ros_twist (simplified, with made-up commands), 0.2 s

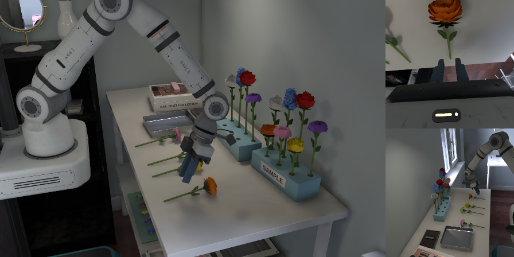R 434 -257 77, -40 -2 -91, 5 -100 0, 23. Camera 207 -1132 660, 25 87 -43, 96 -28 -1

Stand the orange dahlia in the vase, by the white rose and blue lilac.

twist: {linear: {x: 0.001, y: 0.001, z: -0.108}, angular: {x: 0.00, y: 0.00, z: 0.00}}
gripper: {position: 0.023}
